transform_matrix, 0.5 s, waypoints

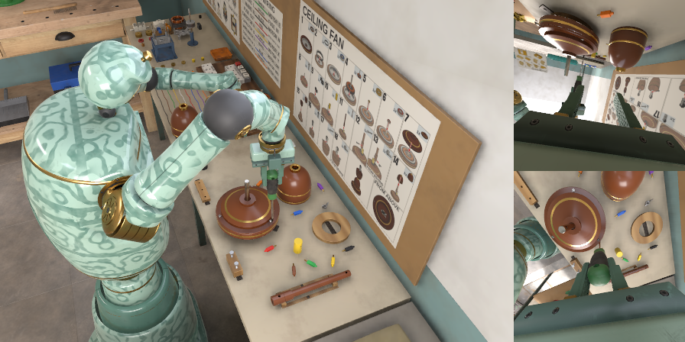R 447 -112 237, 0 -4 -100, 98 -21 1, 31. L 500 178 183, 10 -95 -30, 99 10 0, 55. Base. Camera 104 -901 1103, 25 67 -70, 93 -36 -1
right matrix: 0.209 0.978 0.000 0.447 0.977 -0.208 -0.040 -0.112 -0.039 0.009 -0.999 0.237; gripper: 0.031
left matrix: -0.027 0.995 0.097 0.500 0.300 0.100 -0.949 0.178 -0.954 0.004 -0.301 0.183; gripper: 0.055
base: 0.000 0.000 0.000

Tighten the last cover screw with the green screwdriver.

right matrix: -0.724 0.690 0.006 0.447 0.689 0.723 -0.044 -0.110 -0.035 -0.027 -0.999 0.237; gripper: 0.021
left matrix: -0.026 0.995 0.097 0.500 0.300 0.100 -0.949 0.178 -0.954 0.004 -0.301 0.183
base: 0.000 0.000 0.001
